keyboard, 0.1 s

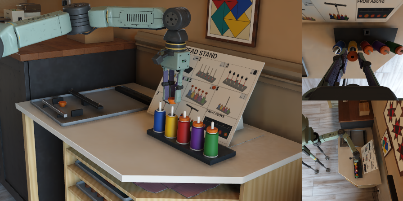R 80 379 1271, 0 100 0, 62 0 -78, 30. Base. Camera 538, 1 30 95, 100 -2 0

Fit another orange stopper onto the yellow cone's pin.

> f6 x30
